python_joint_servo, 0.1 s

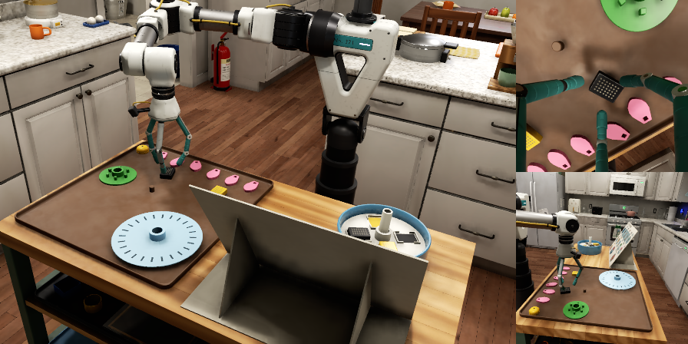R joints 103 80 -106 106 -90 84 7, 436 -398 47, 0 0 -100, -95 -31 0, 54, tips 0 -34 200, 29 17 200, -29 16 200. Torso joints 342. Base. Camera 1444 299 728, -80 -33 -50, -41 91 5
arm.servo_j([1.791, 1.397, -1.848, 1.848, -1.575, 1.463, 0.128])
arm.gripper.move(0.054)
arm.move_thumb(0.000, -0.034, 0.200)
arm.move_index(0.029, 0.017, 0.200)
arm.move_middle(-0.029, 0.016, 0.200)
torso.move(0.342)
base.move(0.000, 0.000, 0.000)

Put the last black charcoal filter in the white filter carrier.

arm.servo_j([1.750, 1.392, -1.864, 1.837, -1.595, 1.411, 0.125])
arm.gripper.move(0.055)
arm.move_middle(-0.029, 0.017, 0.200)
